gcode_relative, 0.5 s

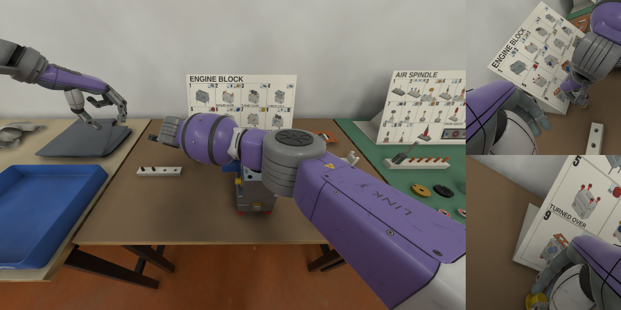R 611 136 828, 0 0 -100, 96 -27 0, 7, tips 16 35 124, 24 58 125, 6 57 125, -10 40 64. L 533 323 1042, 0 0 -100, -71 71 0, 38, tips 15 -20 124, 24 -73 125, 6 -73 125, -10 -40 66. Base. Head 0 45. Camera 182 0 1265, 71 0 -71, 0 -100 0

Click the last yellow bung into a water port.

T1 G91 G1 X-0.1 Y0.1 Z17.3 A0.0 B0.0 C0.0 S0.0
T1 M100 (thumb) -0.6 -2.5 1.1
T1 M100 (ring) 0.0 0.1 -3.9
T2 G91 G1 X0.0 Y0.0 Z0.0 A0.0 B0.0 C0.0 S38.0
